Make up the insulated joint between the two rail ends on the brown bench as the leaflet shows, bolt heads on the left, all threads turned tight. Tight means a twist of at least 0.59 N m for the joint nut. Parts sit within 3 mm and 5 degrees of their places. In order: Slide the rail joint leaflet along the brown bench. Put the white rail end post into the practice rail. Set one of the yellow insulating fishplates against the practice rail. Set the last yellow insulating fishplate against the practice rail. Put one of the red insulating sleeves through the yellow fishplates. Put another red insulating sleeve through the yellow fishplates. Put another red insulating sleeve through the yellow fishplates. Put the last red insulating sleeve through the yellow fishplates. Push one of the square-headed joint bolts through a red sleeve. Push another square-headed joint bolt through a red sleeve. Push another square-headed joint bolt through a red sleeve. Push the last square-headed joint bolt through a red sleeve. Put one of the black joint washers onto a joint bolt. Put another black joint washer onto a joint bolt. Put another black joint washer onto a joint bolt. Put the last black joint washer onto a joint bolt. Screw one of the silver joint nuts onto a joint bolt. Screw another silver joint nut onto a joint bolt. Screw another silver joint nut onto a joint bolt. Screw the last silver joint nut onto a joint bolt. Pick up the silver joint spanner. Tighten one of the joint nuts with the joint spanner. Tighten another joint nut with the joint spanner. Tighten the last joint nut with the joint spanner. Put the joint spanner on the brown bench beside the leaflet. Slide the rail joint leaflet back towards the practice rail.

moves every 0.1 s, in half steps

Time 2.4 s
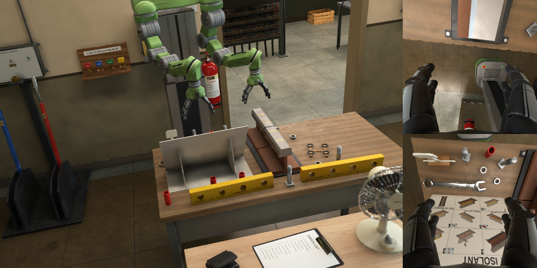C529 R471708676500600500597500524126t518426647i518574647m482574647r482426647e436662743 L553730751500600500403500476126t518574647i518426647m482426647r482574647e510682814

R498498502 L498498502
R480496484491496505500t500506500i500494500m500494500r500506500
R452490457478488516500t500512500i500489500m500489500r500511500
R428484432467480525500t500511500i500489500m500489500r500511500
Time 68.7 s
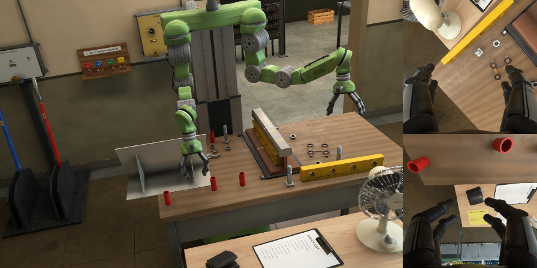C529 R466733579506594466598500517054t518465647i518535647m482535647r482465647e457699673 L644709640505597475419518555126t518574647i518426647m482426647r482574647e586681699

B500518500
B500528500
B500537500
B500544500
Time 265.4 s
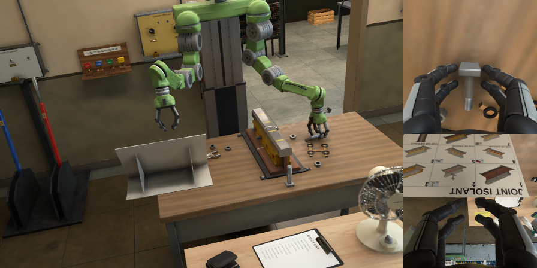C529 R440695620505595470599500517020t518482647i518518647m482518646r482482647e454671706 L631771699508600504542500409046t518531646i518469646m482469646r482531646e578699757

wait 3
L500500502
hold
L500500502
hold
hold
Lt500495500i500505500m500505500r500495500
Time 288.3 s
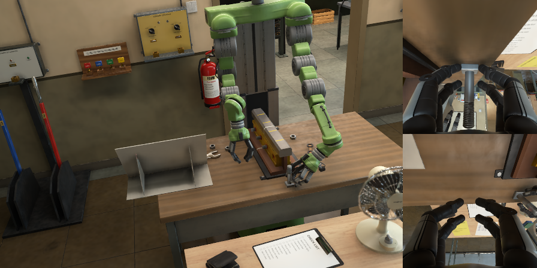C529 R519738607504597474599500516020t518482646i518518647m482518646r482482646e514698697 L575769600428568489516500401027t518521647i518478647m482479647r482522647e615691676

Lt500496499i500506499m500506499r500494499
Lt500492498i500511497m500510497r500490497
Lt500492497i500512496m500511496r500490496
L500498502i500513496m500511497r500489497
Lt500491497i500514495m500511496r500489496
Lt500490496i500515494m500512495r500488495
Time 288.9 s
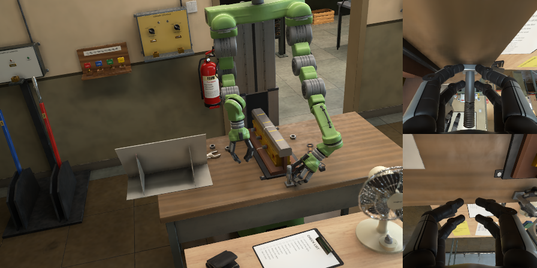C529 R519738607504597474599500516020t518482646i518518647m482518646r482482646e514698697 L575769600428568489516500401019t518517646i518482647m482485646r482516646e615691676

Lt500489496i500517494m500513495r500487495
L502494502i500518493m500514494r500485494
L509468507t500488495i500519492m500516493r500484493e502514522
L521442512498500496500t500487495i500521492m500517493r500483493e504522543
L548446527496500479500t500486494i500522491m500518492r500482492
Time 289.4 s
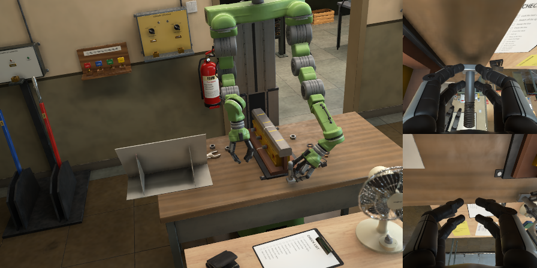C529 R519738606504597475599500516020t518482646i518518647m482518646r482482646e514698698 L577762601430570488516499401019t518517646i518482647m482486646r482516646e615694681

Re501512492 L572466543494502461500t500485494i500523490m500519492r500481492
L578484548495502451500t500484493i500524489m500520491r500479491
L568488541495504449500t500483493i500525488m500521490r500478490
L559494534497504447500t500482492i500527487m500522489r500477489
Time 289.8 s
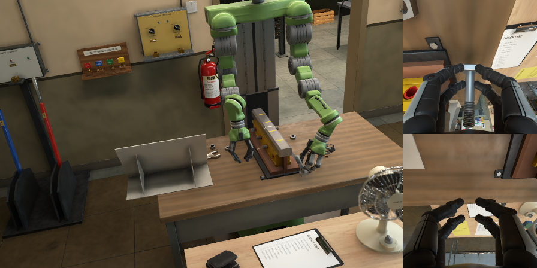C529 R519738607504597474599500516020t518482646i518518647m482518646r482482646e514699697 L593760610457589486513490401019t518517646i518482647m482486646r482515646e614698694

L557494532497504447500t500481491i500528486m500524488r500476488
L553494531499504448500
L551496531499504448500t500479491i500530485m500526487r500474487
L549496531501506446500t500479490i500531484m500527486r500473486
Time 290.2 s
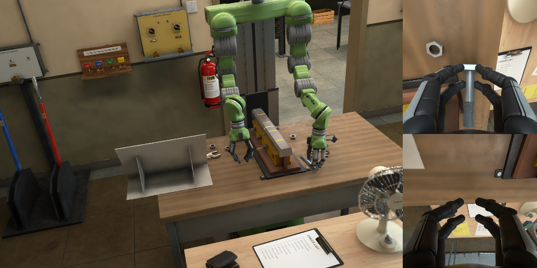C529 R519738607504597474599500516020t518482646i518518647m482518646r482482646e514699697 L605760616492599486506486401019t518517646i518482647m482486646r482515646e611700702

L551496531501506446500t500478489i500532483m500528485r500472485
L551496531503506448500t500477489i500534482m500529484r500471484
L551498531503504448500t500476488i500535481m500530483r500470483
L551498529503504446500i500536480m500531482r500469482
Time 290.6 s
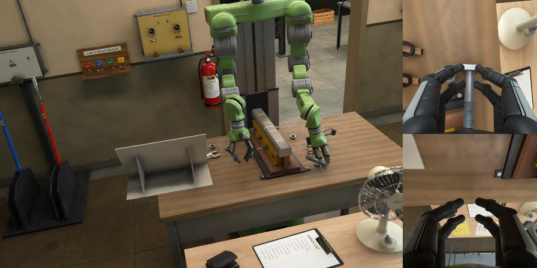C529 R519738607504597474599500516020t518482646i518518647m482518646r482482646e514699697 L616760622528595488498488401019t518517646i518482647m482486645r482515645e608702706

L555500532505504446500
L559500534507504446500
L564500539507504446500
L572504543509504447500
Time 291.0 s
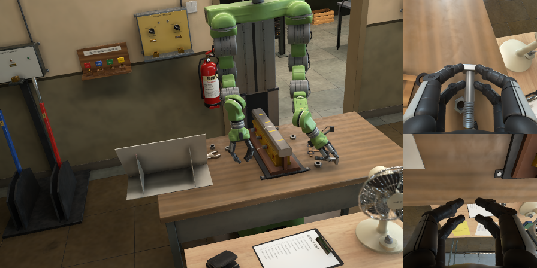C529 R519738607504597474599500516020t518482646i518518647m482518646r482482646e514699697 L630761629560579491492495400019t518517646i518482647m482486645r482515645e606705710

L578510544509502451500
L559530534505500468500
L534546522
L513534509
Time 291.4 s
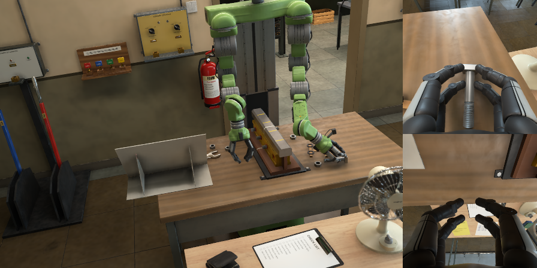C529 R519738607504597474599500516020t518482646i518518647m482518646r482482646e514699697 L640767635574567493491500400019t518517646i518482647m482486645r482515645e606708713

L504512502
L500500502500502500500
Lt500475487r500468482
L500498502
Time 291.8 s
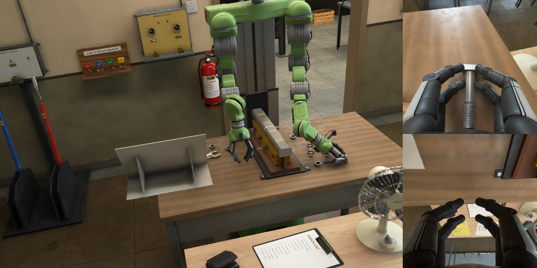C529 R519738607504597474599500516020t518482646i518518647m482518646r482482646e514699697 L640768635574567493490500400019t518517646i518482647m482486645r482514645e607709714

L500500502t500475488r500469483
Lt500484492i500526487m500521489r500479489
Lt500501498i500505496m500501498r500499498
Lt500513500i500489499m500485501r500514501
Lt500515501i500486500m500482501r500517501
Li500486501m500483501r500516501
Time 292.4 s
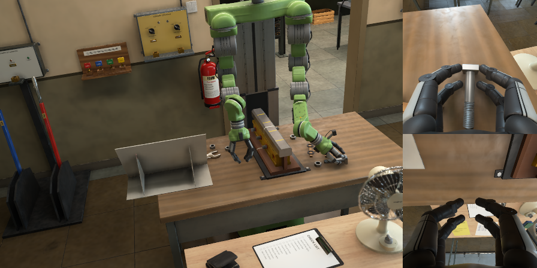C529 R519738607504597474599500516020t518482646i518518647m482518646r482482646e514699697 L640768635574567493490500400036t518527646i518475646m482475646r482525646e607709713

Lt500504501i500494501m500493501r500507501
hold
Lm500501500r500499500
Lr500499500
Lm500501500
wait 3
L502498502500500502500
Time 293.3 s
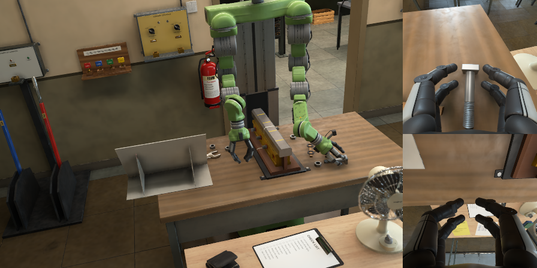C529 R519738607504597474599500516020t518482646i518518647m482518646r482482646e514699697 L640768635574567493490500400046t518531647i518469647m482469647r482531647e607709713

L504498502502500520500
L506498501504500541500
L508498501505500553500
L508500501507500555500
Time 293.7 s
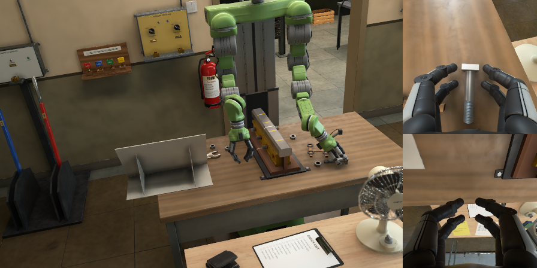C529 R518738607504597474599500516020t518482646i518518647m482518646r482482646e514699697 L641768634557582495490500400046t518531647i518469647m482469647r482531647e609707715

L508502501507500555500
L508506501505500555500
L508508501505498553500
L508508501503498547500
